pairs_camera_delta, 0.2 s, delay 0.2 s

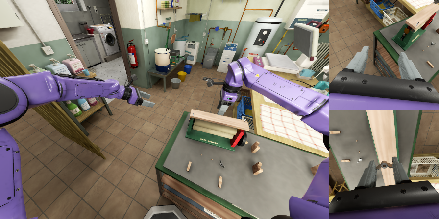R 286 1 561, 1 72 69, 31 -66 68, 38. L -84 -52 624, 77 20 61, 36 65 -67, 70. Base. Camera 1502, 0 -72 -69

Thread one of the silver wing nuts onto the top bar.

R: position x=-110 y=-18 z=+18 rotation rx=+0.1 ry=-0.3 rz=+0.2 grip=-8 | L: position x=+0 y=+0 z=+0 | base forward=+0 left=+0 turn_left=+0.0
